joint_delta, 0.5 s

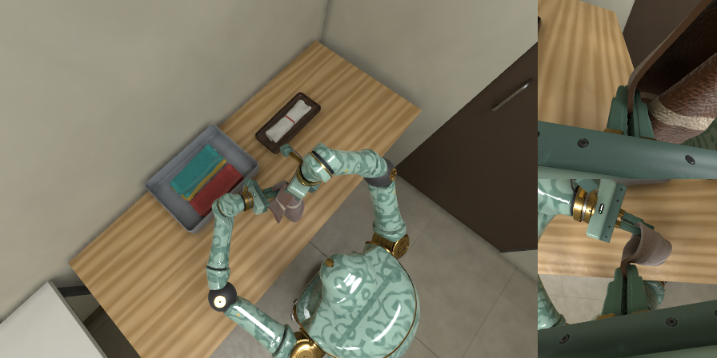R joints 162 17 -79 61 -121 150 -14, 522 -85 414, 22 19 -96, 23 -96 -14, 3. L joints 123 15 -78 68 -52 80 -73, 579 -95 241, -34 -86 -38, -94 30 17, 3. Torso joints 89. Base. Camera 393 121 1180, 24 -22 -94, -72 -69 -2

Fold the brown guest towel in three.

R502493492496495426387497 L602536425500430533513499 T501 B500500500
